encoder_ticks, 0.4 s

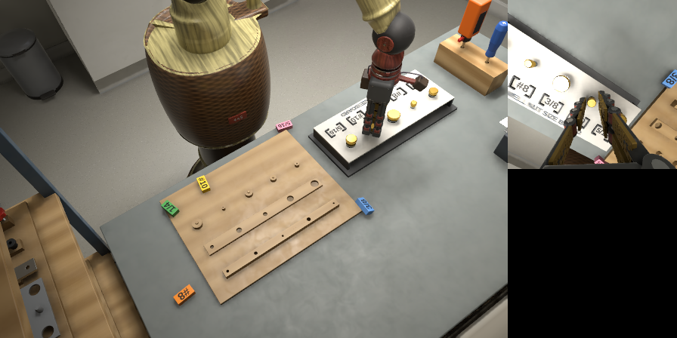R joints -29 15 36 93 0 36 167, 503 264 75, 0 0 -100, 67 -75 0, 26. Torso joints 261. Base. Camera 1026 -256 891, -55 19 -81, 44 89 -9
1718,2224,2456,3102,2051,2456,3949,26,261,0,0,2048

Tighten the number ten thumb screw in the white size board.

1717,2224,2456,3102,2047,2456,3431,26,261,0,0,2048
